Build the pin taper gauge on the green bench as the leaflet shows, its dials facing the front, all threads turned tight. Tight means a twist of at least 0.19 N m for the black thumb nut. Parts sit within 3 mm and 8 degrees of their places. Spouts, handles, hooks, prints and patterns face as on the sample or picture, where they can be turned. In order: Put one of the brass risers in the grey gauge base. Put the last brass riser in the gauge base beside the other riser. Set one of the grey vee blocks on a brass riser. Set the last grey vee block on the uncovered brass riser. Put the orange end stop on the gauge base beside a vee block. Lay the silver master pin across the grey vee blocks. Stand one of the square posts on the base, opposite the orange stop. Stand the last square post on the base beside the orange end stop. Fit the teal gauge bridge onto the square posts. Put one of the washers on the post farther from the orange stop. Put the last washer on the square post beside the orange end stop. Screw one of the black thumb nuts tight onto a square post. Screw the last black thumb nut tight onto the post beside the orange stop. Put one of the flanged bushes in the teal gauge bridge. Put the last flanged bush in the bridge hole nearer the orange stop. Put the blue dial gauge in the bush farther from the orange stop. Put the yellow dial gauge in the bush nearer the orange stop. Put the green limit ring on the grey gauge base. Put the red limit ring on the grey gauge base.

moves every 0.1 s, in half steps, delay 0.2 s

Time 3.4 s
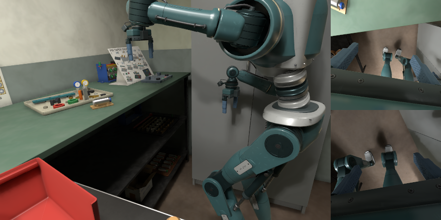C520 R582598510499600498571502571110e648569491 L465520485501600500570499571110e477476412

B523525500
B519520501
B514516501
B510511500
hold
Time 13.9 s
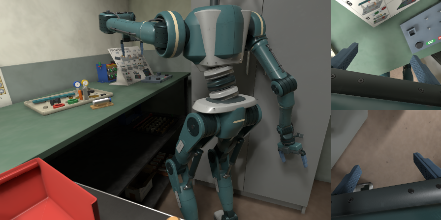C520 R674673482530594484544471415110e633554468 L446520571501600500591499542110e434476497

hold
hold
hold
hold
L492506488502502501500
L480514473502502501460
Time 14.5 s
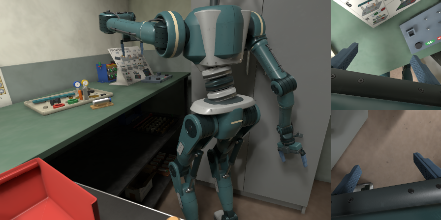C520 R674674482530594484544471415110e633554468 L446520570501600500591499542110e434476497

L467522453504504501460
L456530438506508502460
L449534427507508503460
L445536421509508504468
L444538418509508504500
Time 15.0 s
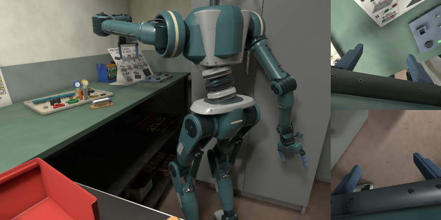C520 R674674482530594484544471415110e633554468 L436526556499600505593499537078e426481481

L444540418507508503500
L446538419507510503500
L446538419508510501500
L443538420508508501500
L443538420507508503500
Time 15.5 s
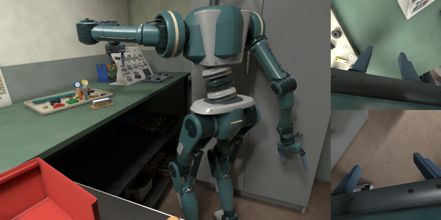C520 R674674482530594484544471415110e633554468 L421536534497599514596499529055e422489452

L445538421507508503500
L445540421508508501500
L445544421508510501500
L448546424508508501500
L458546438506506502500e527514448
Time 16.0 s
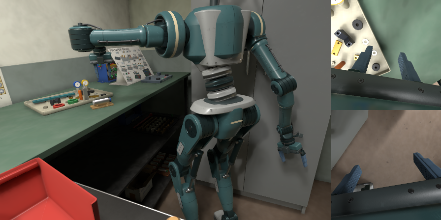C520 R674674482530594484544471415110e633554468 L407546514496598521597499522055e428494428

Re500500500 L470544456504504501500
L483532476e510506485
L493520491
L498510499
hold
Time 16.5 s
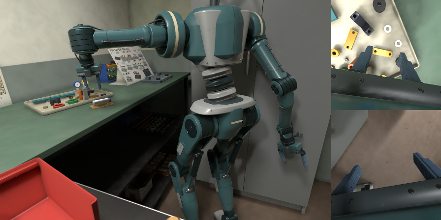C520 R674674482530594484544471415110e633555467 L399557501496597525598499518055e432496420

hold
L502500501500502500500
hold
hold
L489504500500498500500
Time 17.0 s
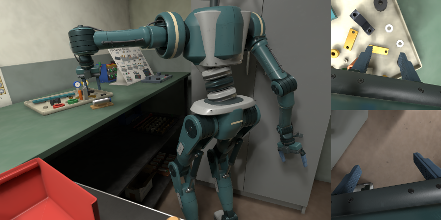C520 R674674482530594484544471415110e633554467 L399558501496597525598499517055e432496420

L476508501502496501500
L468510500502496501500
L468510500499496502500
L477508499
L487506499
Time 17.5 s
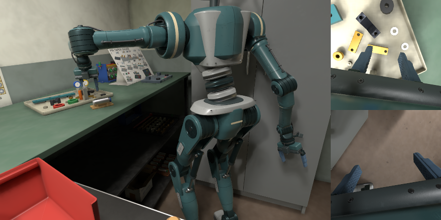C520 R674674482530594484544471415110e633554467 L394559501495597526598500520055e431496422

L494502500
hold
hold
hold
L500514500
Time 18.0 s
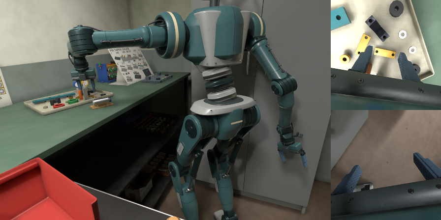C520 R674674482530594484544471415110e633554467 L391560501495597525598500521055e430496423

L502528501
L502526501501500498500
L500516500
hold
hold
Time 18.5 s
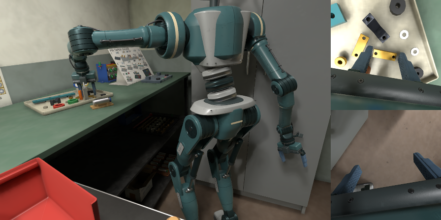C520 R674674482530594484544471415110e633554467 L391565501495597525598499521055e430496424

L500500500500500500487
hold
hold
hold
hold
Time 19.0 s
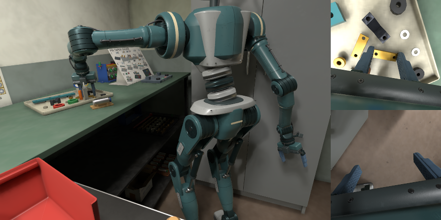C520 R674674482530594484544471415110e633554467 L391565501495597525598499521048e430496424

L500500500500500500493
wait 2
L500484500
L500464500
L504438506
L509418516500502500500
L520414538499506502500
L531422559500508500500
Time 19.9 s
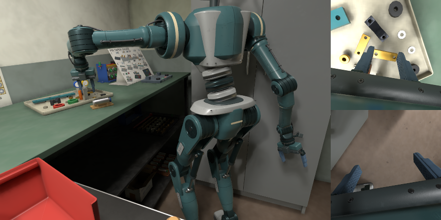C520 R674674482530594484544471415110e633554467 L392555502495597526598499520048e430496423

L540440578500510500500
L547460589500512500500e475484565
Re500500506 L553478596500514500500e476478572
L555488596500514500500
L557492595500514500500
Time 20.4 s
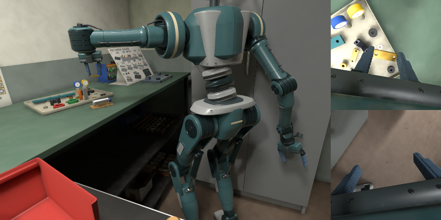C520 R674673482530594484544471415110e633554468 L402539522497597526599500511048e424492438

L560496594501514498500
L562494593502514501500
L563494591502514501500
L565494592500514500500e505482586
L566496590501512498500e511482588
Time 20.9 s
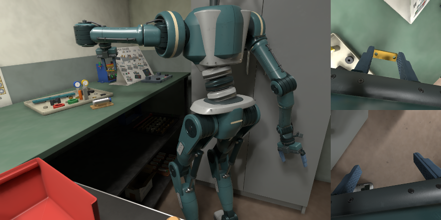C520 R674673482530594484544471415110e633554468 L418537548501597526600500498048e422488461

L568494589500512500500e517486588
L570496585500514500500e523492590
L572494586502514501500e529492591
L572494584502514501500e535490587
L573494582500514500500
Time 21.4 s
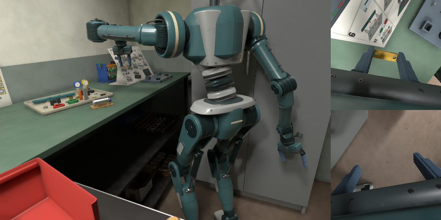C520 R674673482530594484544471415110e633554468 L438536575505597525599499484048e427485486

L576494581501514498500
L579496578503514499500
L580500576502514501500
L580510576500514500500e570502579
L579524574500512500500
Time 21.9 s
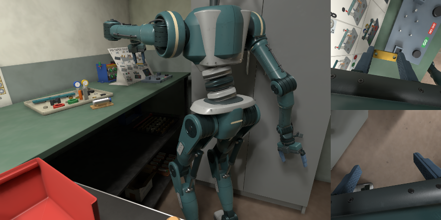C520 R674674482530594484544471415110e633554468 L459535597509597525596499471048e441485509

L568548563502510501500
L554570549502508501500
L533574532502506501500
L516564515
L503542503
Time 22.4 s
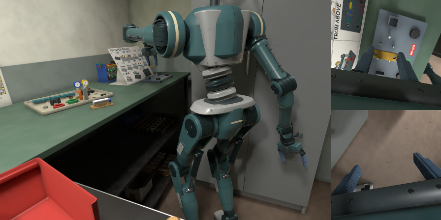C520 R674674482530594484544471415110e633554468 L475547611511597524593499463048e458492525

L500520500
L498506499
hold
hold
hold
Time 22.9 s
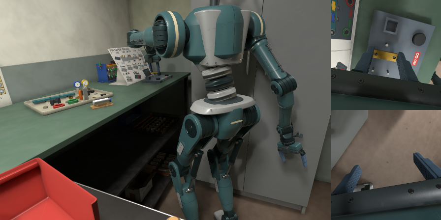C520 R674674482530594484544471415110e633554468 L476555612510596524593499462048e458495525

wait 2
L501504498498502499500
L500508496
L501510496
L499510497
L500512500
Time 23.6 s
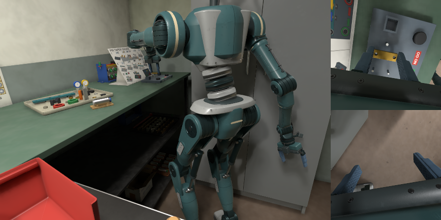C520 R674674482530594484544471415110e633554468 L476557612511597523592499461048e458496525

L500512500
L502512501
L500514500
L500518500e502504501
L500522500e504504501
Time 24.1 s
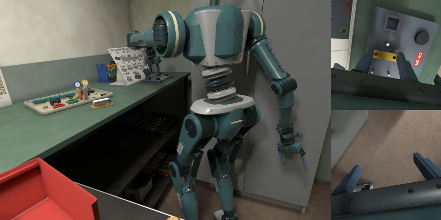C520 R674674482530594484544471415110e633554468 L476558612511597524592499461048e458497525

L500522500e503504499
L500522500e504508501
L500522500
L500522500
L500524500
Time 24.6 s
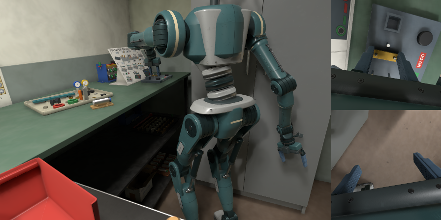C520 R674674482530594484544471415110e633554468 L476562612510597524592499461048e459498525

L500522500
L500526500
L500532500
L500534500498500499500
L499502502500500500500
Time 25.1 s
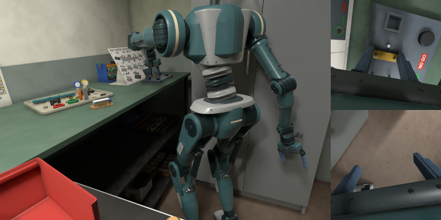C520 R674674482530594484544471415110e633554469 L476563612511596524592499461049e459499525

L500502500498500499500
hold
hold
hold
hold
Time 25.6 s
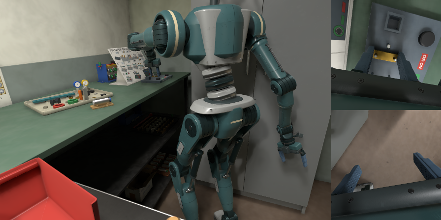C520 R674673482530594484544471415110e633554468 L476563612511596524592499461048e459499525

L501500498
L501498498
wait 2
L501498498500500500510
L501498498500500500508
hold
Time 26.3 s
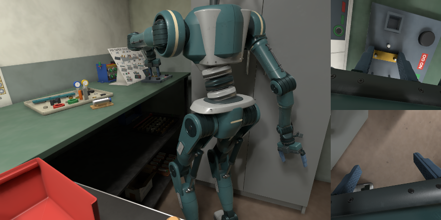C520 R674673482530594484544471415110e633554468 L476563612511596524592499461050e459499525

hold
hold
hold
L500484500
L499466497500500500473
L488442487498498499500
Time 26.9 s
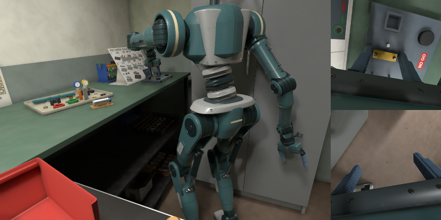C520 R674674482530594484544471415110e633554468 L476560611511596524592499461052e458498525

L476428473497498501500
L456432453497496501500e446458462
L442448434495494502500e435460442
L432468422495494502500
L427486418495494502500
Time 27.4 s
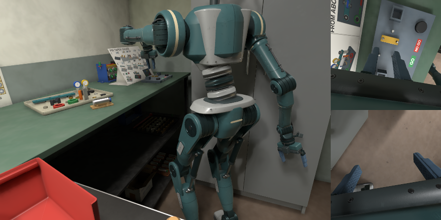C520 R674674482530594484544471415110e633554469 L467545602509597522593499464029e447488516

L425496417493492502500
L426500415493492502500
L426502415493494502500e452494419
L426502415494494500500e458494419
L427502418493492502500
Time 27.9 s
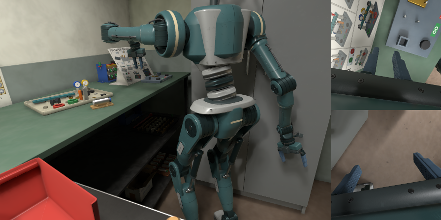C520 R674673482530594484544471415110e633554468 L447543579506598518596499471029e431487495

L427502418493492502500
L427502418495494502500
L426502415495494502500
L427502418493492502500
L427502418493492502500e491498430
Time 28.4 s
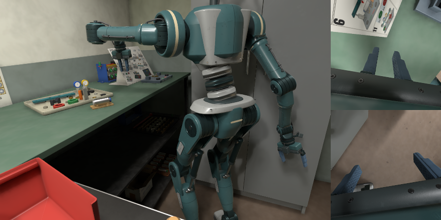C520 R674674482530594484544471415110e633554468 L427543556504599513597499477029e423488474

L427502418493494502500
L428502416494494500500
L428502416496492500500
L427502418495492502500
L425502417493492502500
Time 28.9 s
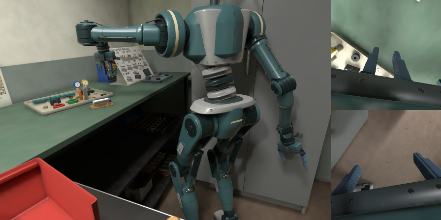C520 R674673482530594484544471415110e633554468 L406544530502600508599499484029e422489455

L427502418493492502500
L427508418493494502500
L429518418493494502500
L433536424496494500500
L440552434496494500500
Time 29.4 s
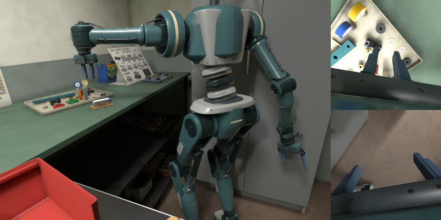C520 R674674482530594484544471415110e633554468 L386546508501600502600499491029e423492443

L460562454
L479562477497498501500
L490544492
L498524499
L500510500
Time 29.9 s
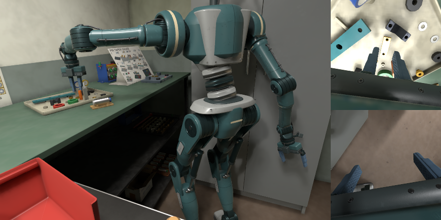C520 R674674482530594484544471415110e633554468 L378560499501600500600499493029e424494441

hold
hold
hold
L501514503502498501500
L501526503
L499524502
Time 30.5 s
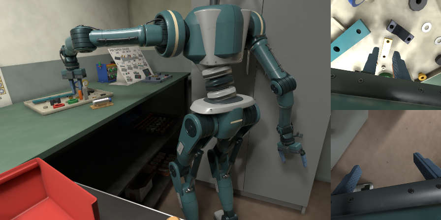C520 R674674482530594484544471415110e633554468 L378563499500600500600500494029e424494441

L499514502e496496505
L500506500e499496502
L500502500e498498499
Le500500500
L500500500500500500481
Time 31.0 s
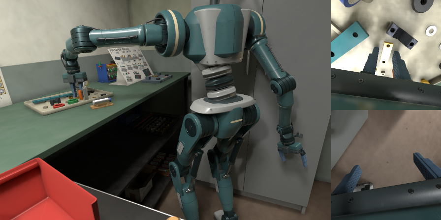C520 R674674482530594484544471415110e633554469 L378566499500600500600500494029e423494442

hold
hold
hold
hold
L500500500500500500493
hold
L500500500500500500504
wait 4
L500484500
L503468503
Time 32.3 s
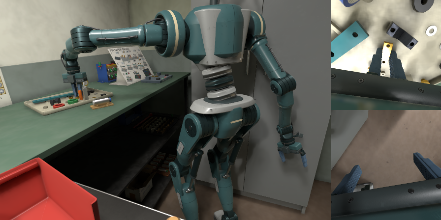C520 R674674482530594484544471415110e633554469 L378566499500600500600500494016e423494442

L518456520500492500500
L537454538500486500500
L555464558499480502500
L565476570500476500500
L570486574500474500500
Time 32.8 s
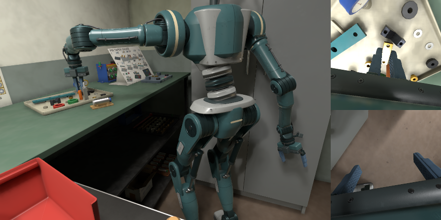C520 R674674482530594484544471415110e633554469 L383557505500600501600500501016e423493443

L572492575500472500500e495492545
L572496575501472498500e495488552
L571494577501472498500
L570496574500474500500
L572496575500474500500
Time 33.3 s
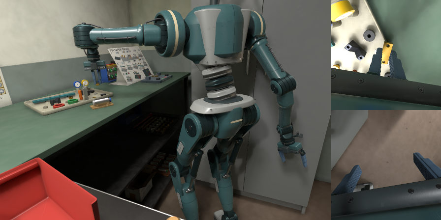C520 R674674482530594484544471415110e633554468 L404554528500600500596500529016e422491455

L571496577503472499500
L571494577503472499500
L570496574500472500500e512490573
L570496574500474500500e517486577
L569494576500474500500
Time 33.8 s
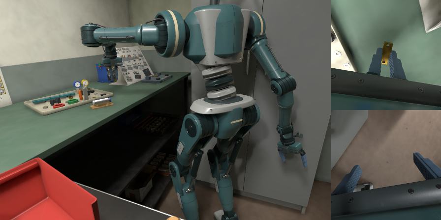C520 R674673482530594484544471415110e633554468 L422553547500600500587500550016e423489474

L570494574500472500500
L570496574502472501500
L570496574502474501500
L571496577502474501500
L571494577501472498500e551494578
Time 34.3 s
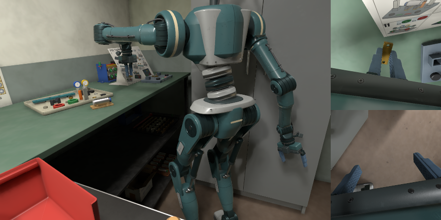C520 R674674482530594484544471415110e633554468 L441552568500600500571500570016e431489496

L570496574501472498500
L570498574502474501500
L572502575502474501500
L568506574502474501500
L554518560502480501500
